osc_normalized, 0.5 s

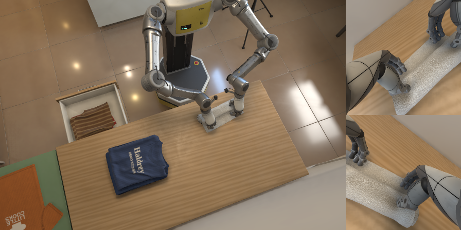R 664 -55 837, -19 9 -98, 98 9 -18, 39, tips 14 23 134, 25 78 136, 7 78 135, -12 79 131. L 641 115 837, -19 -9 -98, -98 9 19, 40, tips 14 -22 134, 25 -78 136, 6 -78 136, -11 -78 132. Base. Camera 1081 -469 2459, -31 11 -94, 33 94 0

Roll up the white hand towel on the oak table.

[0.000, 0.005, 0.127, 0.014, -0.066, -0.001, 0.23, 0.000, 0.000, 0.000, 0.000, 0.000, 0.000, 0.000, 0.000, 0.000, 0.000, 0.000, 0.000, -0.003, 0.006, 0.120, 0.006, -0.079, 0.002, 0.22, 0.000, -0.003, 0.006, 0.000, 0.000, 0.000, 0.000, 0.000, 0.000, 0.000, 0.000, 0.000, 0.000, 0.000, 0.000]
